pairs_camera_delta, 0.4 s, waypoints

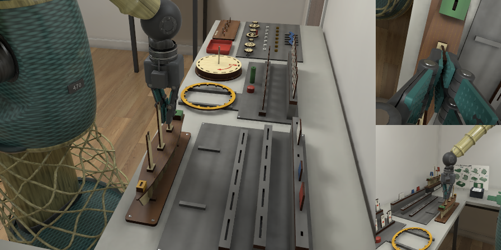R -50 -30 864, 2 82 57, 97 11 -20, 3. Base. Camera 591, -1 -83 -56

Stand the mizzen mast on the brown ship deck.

position x=+0 y=+0 z=+1 grip=+16 | base forward=+0 left=+0 turn_left=+0.0
